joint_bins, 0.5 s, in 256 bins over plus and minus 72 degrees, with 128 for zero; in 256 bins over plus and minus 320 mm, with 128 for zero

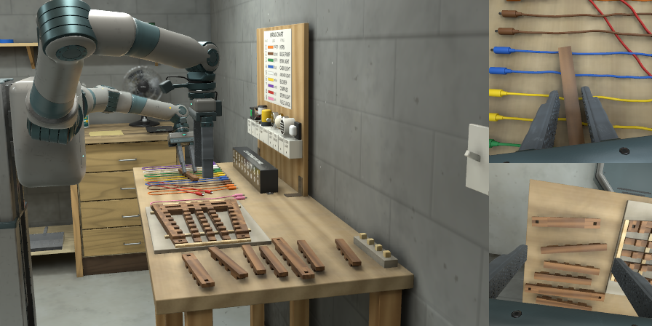R joints -12 120 18 123 -63 77 -142, 429 -421 264, 0 0 -100, 0 100 0, 128. L joints 80 78 -96 62 -53 80 -103, 516 652 36, 10 -50 -86, -98 -19 0, 34. Torso joints 713. Base. Camera 237 -1828 550, 20 96 -19, 98 -21 -1

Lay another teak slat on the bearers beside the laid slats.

128 128 128 128 128 128 128 255 127 128 128 127 129 128 127 0 128 128 128 128
